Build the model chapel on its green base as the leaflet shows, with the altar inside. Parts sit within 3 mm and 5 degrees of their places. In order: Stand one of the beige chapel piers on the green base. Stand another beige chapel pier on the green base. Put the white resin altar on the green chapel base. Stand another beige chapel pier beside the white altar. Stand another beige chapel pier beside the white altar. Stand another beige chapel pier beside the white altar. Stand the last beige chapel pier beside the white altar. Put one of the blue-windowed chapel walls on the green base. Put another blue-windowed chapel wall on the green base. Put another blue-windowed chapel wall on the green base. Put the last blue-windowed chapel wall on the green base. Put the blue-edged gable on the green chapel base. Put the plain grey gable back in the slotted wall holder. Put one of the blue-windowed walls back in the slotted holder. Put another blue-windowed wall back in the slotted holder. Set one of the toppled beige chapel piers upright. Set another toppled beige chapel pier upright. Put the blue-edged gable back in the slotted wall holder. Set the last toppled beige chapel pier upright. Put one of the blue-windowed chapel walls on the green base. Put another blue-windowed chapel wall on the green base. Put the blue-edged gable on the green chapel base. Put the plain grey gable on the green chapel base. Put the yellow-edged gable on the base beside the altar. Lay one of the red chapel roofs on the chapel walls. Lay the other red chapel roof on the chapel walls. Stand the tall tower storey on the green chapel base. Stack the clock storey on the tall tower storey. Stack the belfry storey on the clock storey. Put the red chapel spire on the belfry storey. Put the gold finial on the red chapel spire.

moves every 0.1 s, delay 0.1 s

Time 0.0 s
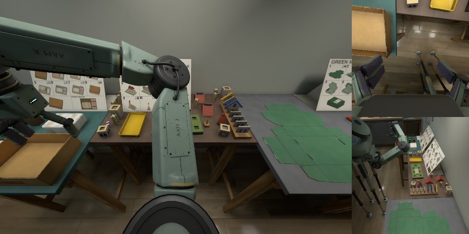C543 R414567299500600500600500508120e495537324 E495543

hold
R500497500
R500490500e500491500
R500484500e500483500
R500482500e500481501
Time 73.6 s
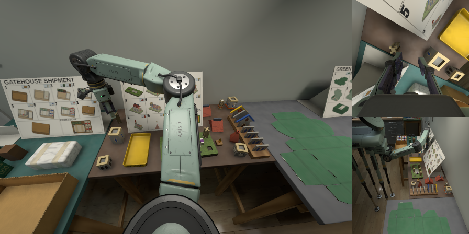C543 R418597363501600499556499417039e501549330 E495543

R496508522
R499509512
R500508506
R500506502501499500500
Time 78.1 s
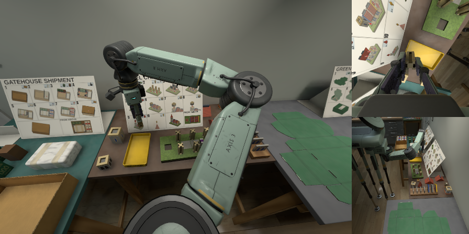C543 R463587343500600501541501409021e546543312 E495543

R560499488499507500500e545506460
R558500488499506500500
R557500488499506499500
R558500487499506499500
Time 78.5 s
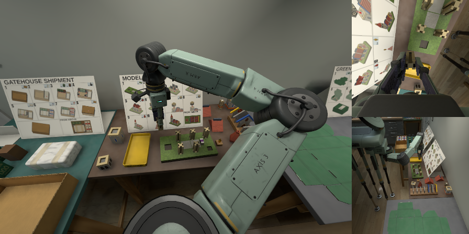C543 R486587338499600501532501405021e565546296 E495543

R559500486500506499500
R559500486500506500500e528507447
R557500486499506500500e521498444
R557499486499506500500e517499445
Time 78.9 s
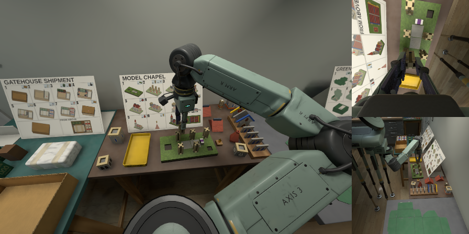C543 R510587332500600501524501403021e578551277 E495543

R556500486500506499500e511496446
R552510487500506499500e509501451
R544522489500505499500
R527529493500503500500
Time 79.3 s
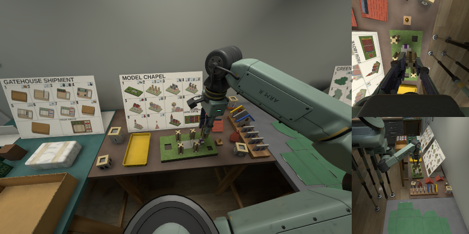C543 R533588326500600500516500401021e583550254 E495543

R512530497
R502524499
R500517500
R500511500
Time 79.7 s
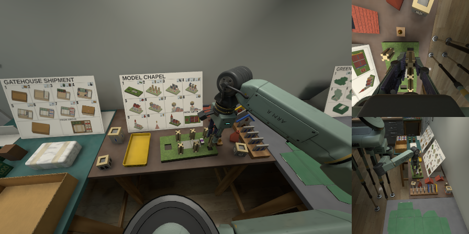C543 R540600324500600500513500401021e586557248 E495543

R500507500
R500504500
R500503500
R500502500
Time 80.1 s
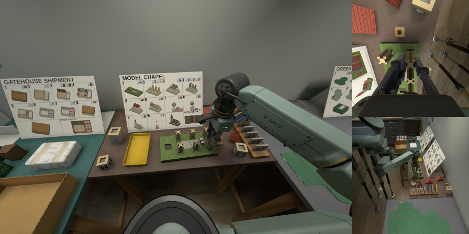C543 R540603324500600500513500401021e586559248 E495543

hold
hold
R500500500
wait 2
R501501500
R502503500499500500500
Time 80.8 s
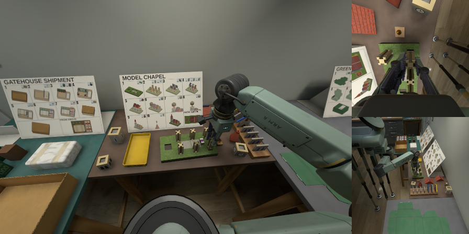C543 R540604324500600500513500401021e587560248 E495543

R501504500
R500504500
R500505500
R500505500
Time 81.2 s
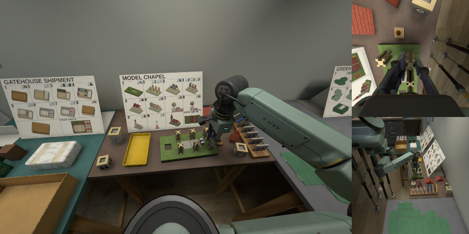C543 R541605324500600499513499401021e587560248 E495543

R500505500
R500505500
hold
hold
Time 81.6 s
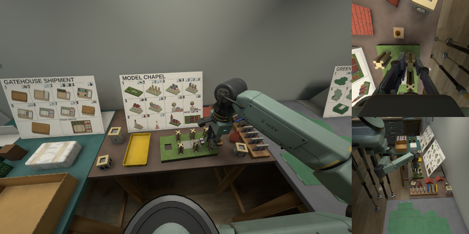C543 R541607324500600500513500401021e587561248 E495543

R500502500500500500510
hold
hold
hold
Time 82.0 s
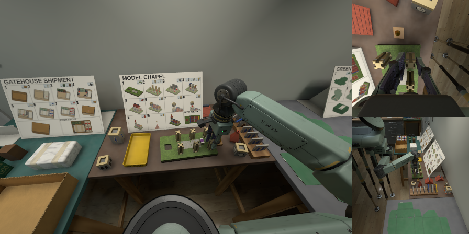C543 R541608324500600500513500401031e587562248 E495543

R500498500
R500494500
R500488500
R500479500
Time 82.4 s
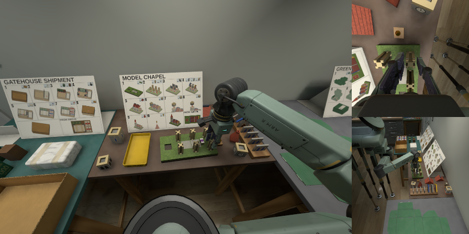C543 R541606324500600500513500401031e587561248 E495543

R503472501500500500487e496483499
R517474502e493474489
R534482504e494479484
R548492506500501500500
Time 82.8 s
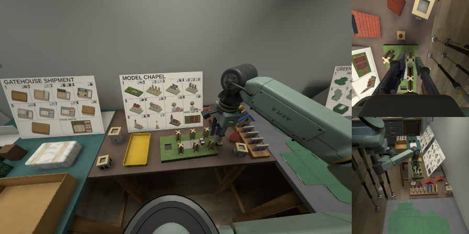C543 R545596325500600500513500401020e585554246 E495543

R553501506500502500500
R553505507
R554505506500502499500e502507493
R554505506e498493494
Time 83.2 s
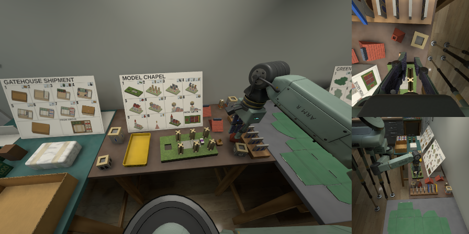C543 R566596327499600500511500401018e585555241 E495543

R554505506e497491496
R549505506501501499500e499497501
R542507506e502506505
R531509505501501499500
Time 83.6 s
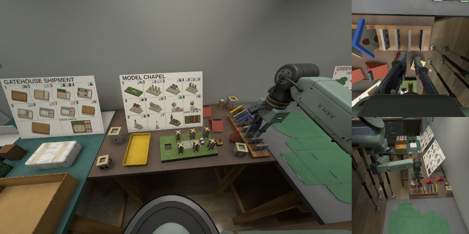C543 R588598329499600500509500400018e585554240 E495543

R519510503500501499500
R509509501
R503507501
R501506500
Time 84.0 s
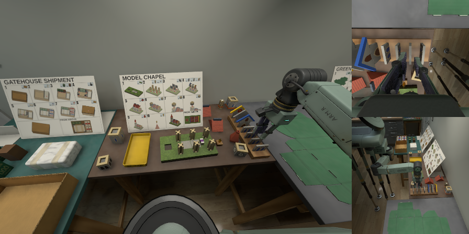C543 R595602330500600500508500400018e586556242 E495543

R501504500
hold
R500501500
hold
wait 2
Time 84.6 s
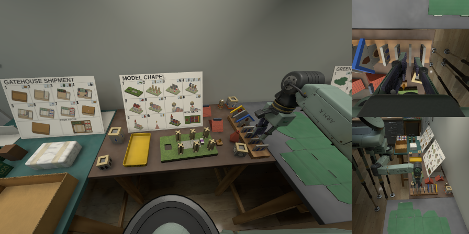C543 R595603330500600500508500400018e586557242 E495543

R500505501
R500510501
R500515501
R500517500
R500513500
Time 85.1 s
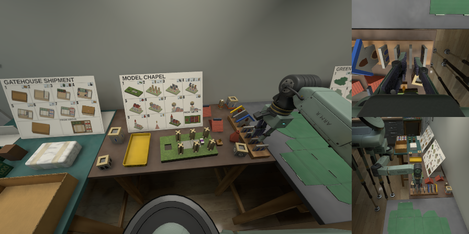C543 R595607331500600500508500400018e586559242 E495543

R500506500
hold
hold
R500500500500500500482
hold
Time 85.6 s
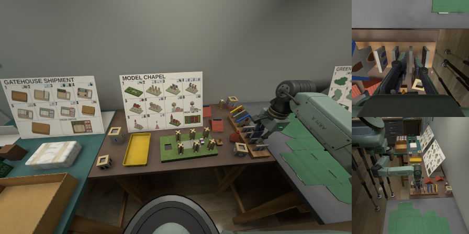C543 R595610331500600500508500400018e587561241 E495543

hold
hold
hold
hold
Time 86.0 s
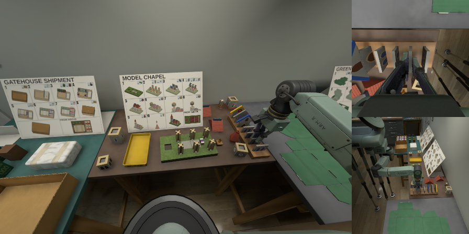C543 R595610331500600500508500400006e587561241 E495543

hold
hold
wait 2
R500496500
R500491500
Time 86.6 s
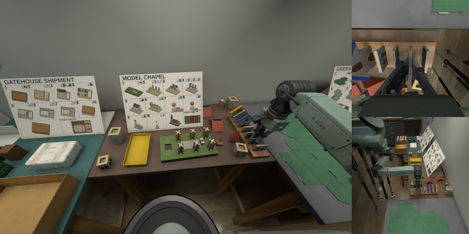C543 R595610331500600500508500400006e587561241 E495543

R500486500
R500484500
R500477500
R498469500
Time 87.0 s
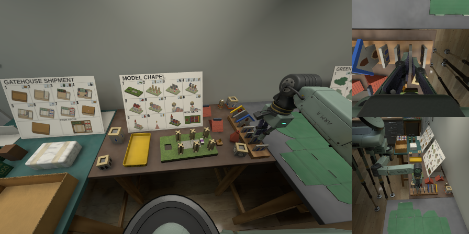C543 R595604331500600500508500400006e586558242 E495543

R492460499
R484460498
R469470496
R454485494500499500500
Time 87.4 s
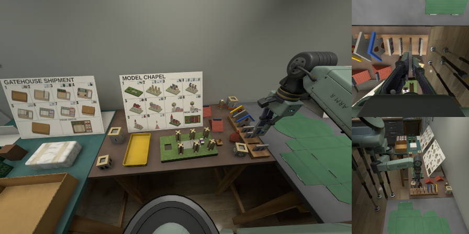C543 R590589330500600500508500400006e584551243 E495543

R447494493
R446496493500498501500
R445496493e495489499
R446497493499499501500
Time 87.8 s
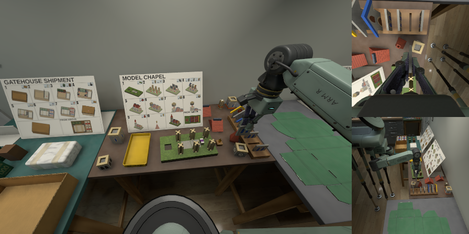C543 R572586328501600501510500401006e582547240 E495543

R444497493499499501500e498494508
R445496494500498501500e502503515
R448497494e501502517
R452499494500499501500
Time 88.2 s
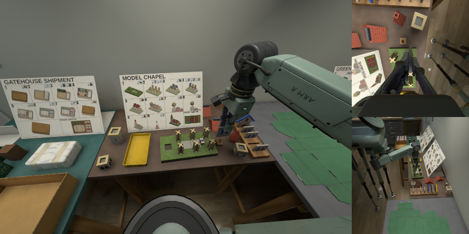C543 R546584325501600500513500401006e581544243 E495543

R462503495
R474508497
R486510499
R494510500
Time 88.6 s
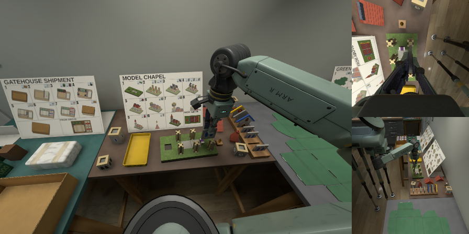C543 R533586323500600500513500401006e581542248 E495543

R498508500
R499506500
R499504500500499500500
hold
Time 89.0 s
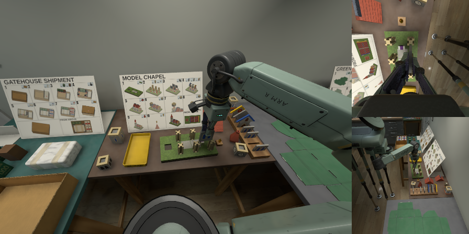C543 R532589323500600500513500401006e581544249 E495543

R500501500
R500501500
hold
hold
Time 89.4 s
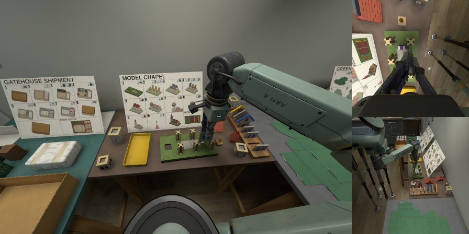C543 R531590323500600500514500401006e581544249 E495543

hold
R501502500
R501504499501500500500
R500505499
R500505500
